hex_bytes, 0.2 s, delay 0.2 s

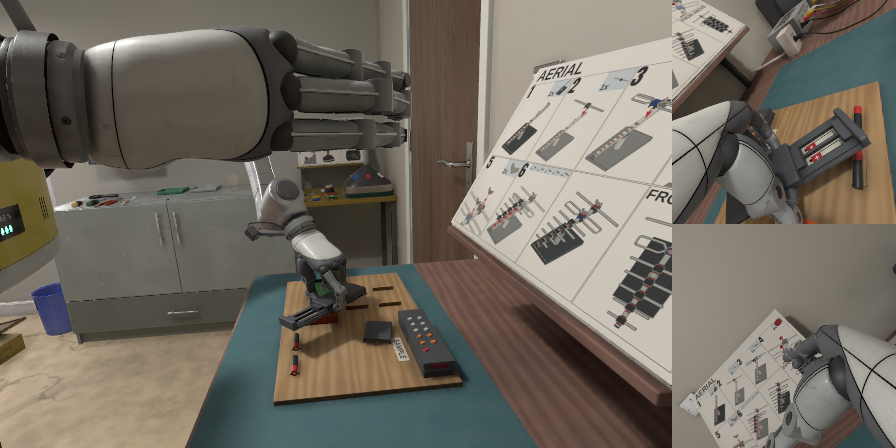R -14 -15 305, 49 14 86, 87 -1 -49, 104, tips 9 -10 133, 25 112 135, 7 113 135, -11 113 131. L -39 342 686, 12 99 -5, -65 11 75, 29, tips 15 -20 123, 17 -81 124, 7 -48 68, -11 -46 60. Base. Camera 410, -2 25 97, 100 6 0

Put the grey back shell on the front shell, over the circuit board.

8008008008008008000008008008008008008008008008008008008007C88AD7BF81E7BFB25DD2800800800800800800800800800800800800800800800
